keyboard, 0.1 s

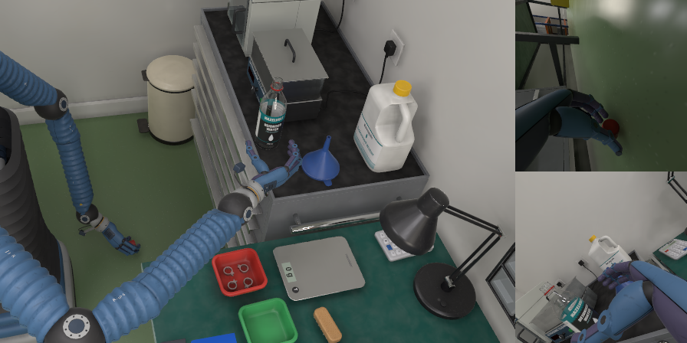R 166 1126 1099, -5 0 100, 100 0 5, 100, tips 15 -16 141, 23 99 143, 6 99 142, -10 100 137. L -287 2074 1390, 59 73 35, -52 1 85, 50, tips 15 -10 144, 23 -74 142, 6 -75 142, -10 -75 138. Camera 2100, 9 74 66, 99 -12 0

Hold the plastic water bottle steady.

R> x1 L> f1 w1 x15 thumb -1 -4 0 index 0 3 0 middle 0 3 0 ring 0 3 0
